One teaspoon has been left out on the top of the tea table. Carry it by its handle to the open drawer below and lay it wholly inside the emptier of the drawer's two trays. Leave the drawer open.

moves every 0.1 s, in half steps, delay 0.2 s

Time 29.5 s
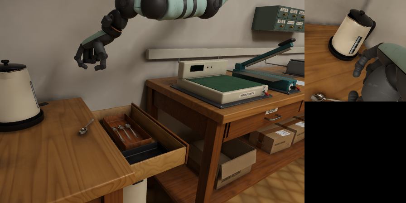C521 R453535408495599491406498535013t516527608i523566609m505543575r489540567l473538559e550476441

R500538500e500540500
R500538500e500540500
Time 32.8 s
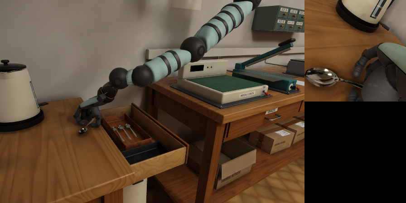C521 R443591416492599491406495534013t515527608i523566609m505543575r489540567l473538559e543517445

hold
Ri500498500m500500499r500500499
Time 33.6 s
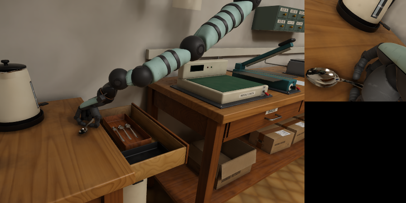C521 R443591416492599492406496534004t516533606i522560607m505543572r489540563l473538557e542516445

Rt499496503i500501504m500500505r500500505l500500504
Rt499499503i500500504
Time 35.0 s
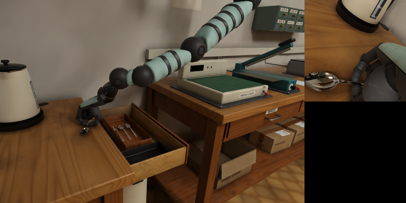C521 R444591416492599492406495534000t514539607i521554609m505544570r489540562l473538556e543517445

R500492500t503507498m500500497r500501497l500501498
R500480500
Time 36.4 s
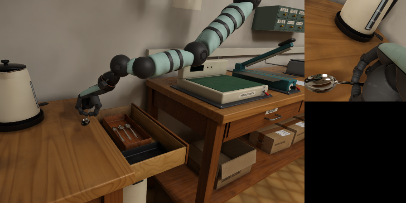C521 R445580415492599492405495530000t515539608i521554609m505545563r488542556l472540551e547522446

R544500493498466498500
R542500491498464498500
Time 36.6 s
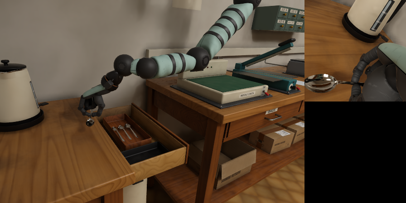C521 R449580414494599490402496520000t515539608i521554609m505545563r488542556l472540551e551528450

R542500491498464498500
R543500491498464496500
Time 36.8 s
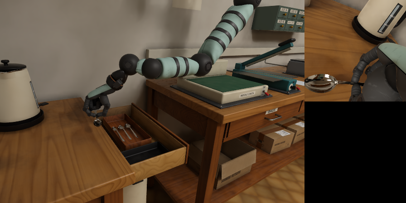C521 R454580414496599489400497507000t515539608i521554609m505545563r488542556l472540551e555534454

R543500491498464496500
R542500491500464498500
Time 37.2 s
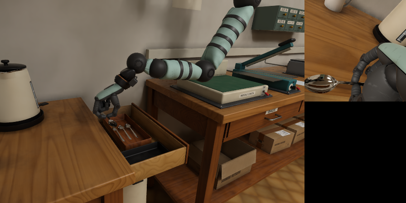C521 R463580411501599488402498479000t515539608i521554609m505545563r488542556l472540551e562542463

R540500491498464496500
R542502491498464496500
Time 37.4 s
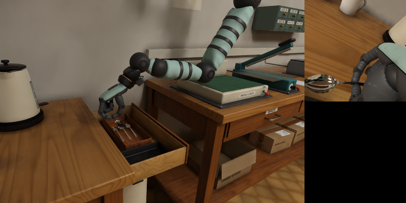C521 R469580410504599489406500465000t515539608i521554609m505545563r488542556l472540551e563544467

R541502489498466496500
R543502489500464494500
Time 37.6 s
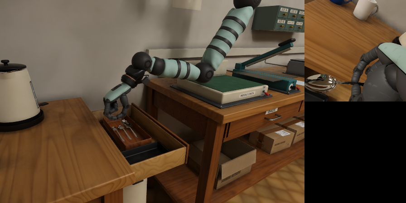C521 R473580410506599490412500453000t515539608i521554609m505545563r488542556l472540551e562544470

R541502489500464494500
R539504489500464494500
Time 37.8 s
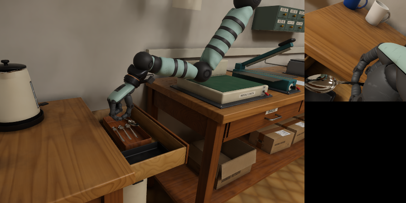C521 R478580409507599490419500441000t515539608i521554609m505545563r488542556l472540551e561544472

R541510489500464494500
R537514489500464496500
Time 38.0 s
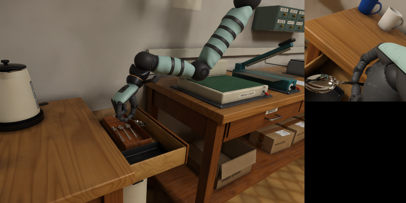C521 R483580408510599492428502431000t515539608i521554609m505545563r488542556l472540551e558542472

R533522490500464496500
R528530492502466496500
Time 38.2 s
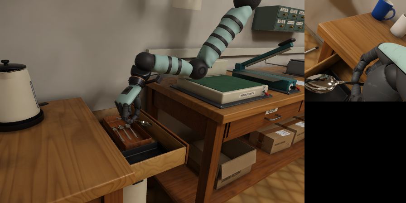C521 R488581407512599494438503421000t515539608i521554609m505545563r488542556l472540551e556541472

R522534493502470496500
R518542493500474496500
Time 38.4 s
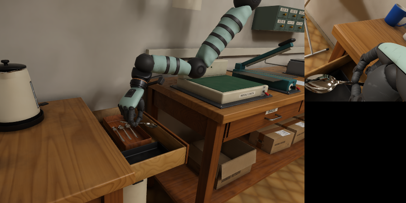C521 R492583406514599496450504414000t515539608i521554609m505545563r488542556l472540551e554539472

R514552495500474498500
R510562497502474500500
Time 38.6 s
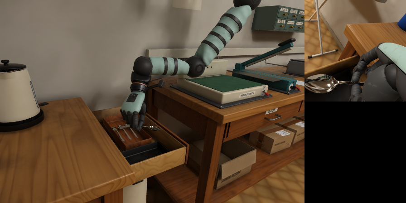C521 R494587405515599499461505408000t515539608i521554609m505545563r488542556l472540551e552538471

R506570498502478500500
R502564498500482500500t503507496m500501499r500501499l500501499
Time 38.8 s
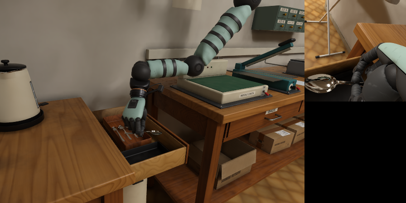C521 R496593405516599500470505405000t515539608i521554609m505545563r488542556l472540551e551537471

R500552500500484500500
R500530500
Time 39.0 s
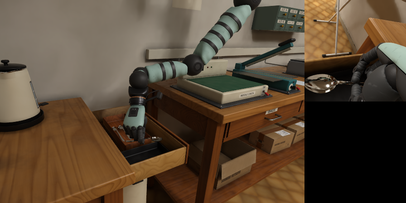C521 R497601404517599503479506402000t515539608i521554609m505545563r488542556l472540551e550536470

hold
hold
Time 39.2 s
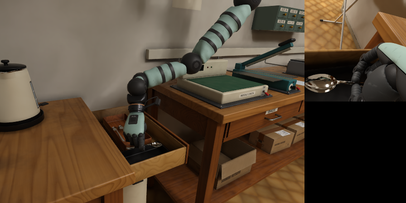C521 R497607405517599504485506401000t515539608i521554609m505545563r488543556l472540551e547533469

hold
R500518498502498500500
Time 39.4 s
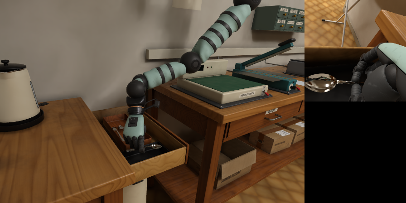C521 R497608404517599504486506401000t515539608i521554609m505546562r488543555l472540550e547533469

R500536496502496500500
R500534496500496500500
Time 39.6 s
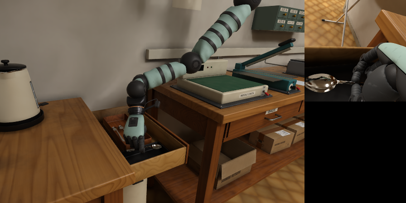C521 R497608404516599504486506401000t515539608i521554609m505546562r488543555l472541550e547533469

R498526498
R500524498
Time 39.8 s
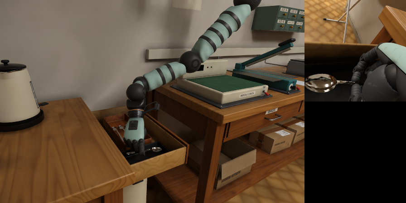C521 R497612404517598505488507401000t515539608i521554609m505546562r488543555l472541550e546532468

R500524498
R500522498500498500500
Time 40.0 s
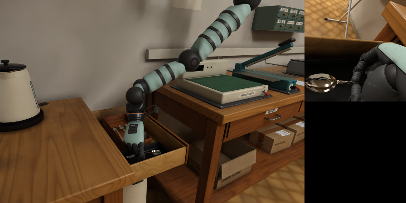C521 R497615404517598505488507401000t515539608i521554609m505546562r488543555l472541550e545530467

R500518500
R498510500
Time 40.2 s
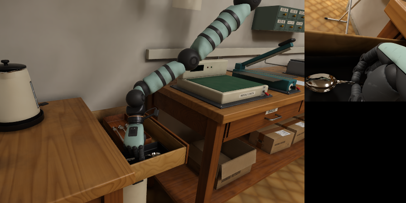C521 R497618404517598505488507401000t515539608i521554609m505546562r488543555l472541550e543529466

hold
R500500500
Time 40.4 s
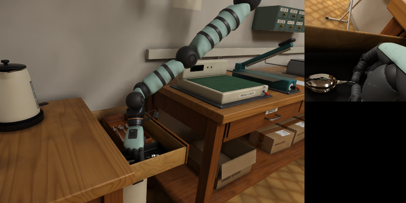C521 R497620404517598505489507401000t515539608i521554609m505546562r488543555l472541550e541526465

hold
Rt502505497i500495497
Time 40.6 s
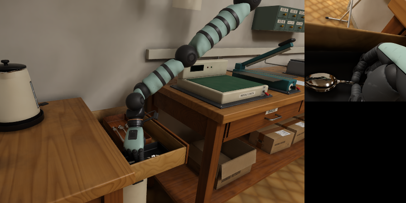C521 R497621404517598505489507401000t515539608i521554609m505546562r488543555l472541550e541526464

Rt501502499i500498499
Rt500499500i500501500
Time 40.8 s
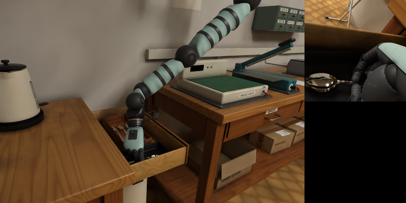C521 R497621404517598505489507401000t515539608i521554609m505546562r488543555l472541550e541526465

hold
Rt500499500i500501500
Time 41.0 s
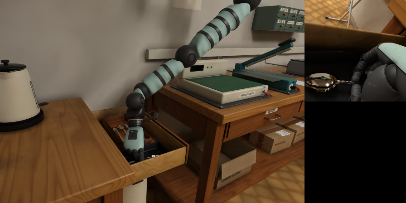C521 R497621404517598505489507401000t515538608i522554609m505546562r488543555l472541550e541526465

hold
Rt500497500i500503500
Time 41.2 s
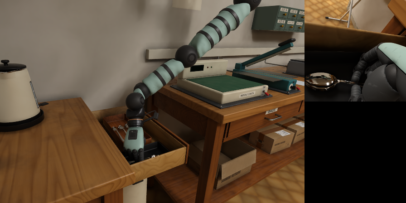C521 R497621404517598505489507401000t515537608i522555609m505546562r488543555l472541550e541526465

Rt501493500i501507500m500499503r500499503l500499503
Rm500499506r500497506l501498505
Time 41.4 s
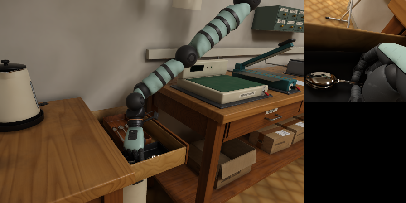C521 R497621404517598505489507401000t515537608i522556609m505546562r488543555l472541550e541526465

Rt500497500i500503500r500498507l501498506
Rm500500506r500499506l500498505
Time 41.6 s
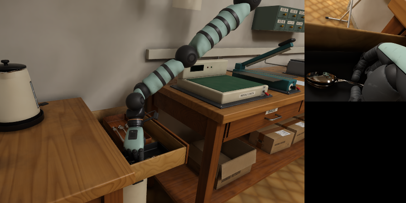C521 R497621404517598505489507401003t515534608i522559609m505545563r488543556l472540551e541526465

Rm500500505r500500504l500499504
R500498500m500499505r500500503
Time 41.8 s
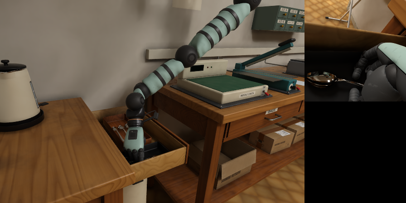C521 R497621404517598505489507401007t516531608i522562609m505544568r489540561l473538555e541526465

hold
R500496500
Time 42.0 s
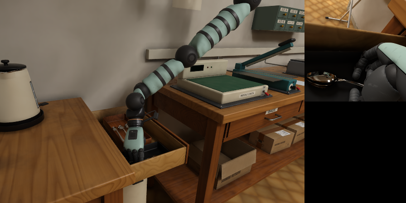C521 R497621404517598505489507401007t515531608i522562609m505544571r489540564l473537558e541526465

R500478500
R500458500
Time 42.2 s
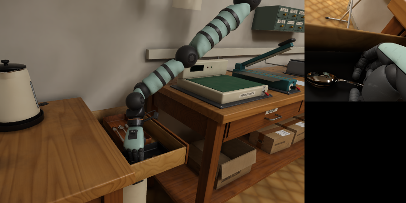C521 R497620404517598505489507401007t515531608i522562609m505544574r489540565l473537559e541526465

R502446500500504502500
R500434500500506502500
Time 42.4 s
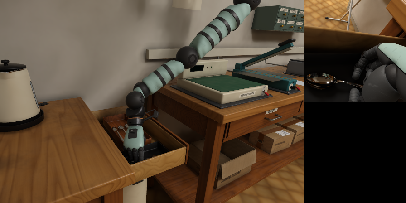C521 R497618404517598505489507401006t515531608i522562609m505543574r489540566l473537559e543528466

R502428502502512504500
R500422500502520506500
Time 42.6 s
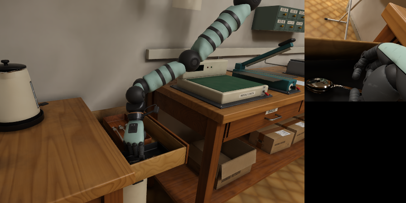C521 R497612404516599505488507401006t515531608i522562609m505543574r489540566l473537559e546532467

R504426500502522506500
R502432500503522508500
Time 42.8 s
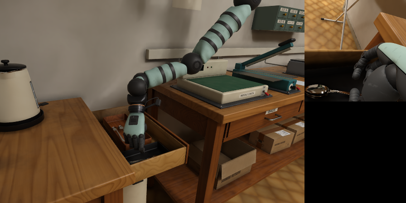C521 R497604404514599505484507402006t515531608i522562609m505543574r489540566l473537559e550535469

R500454500500516506500
R500482500
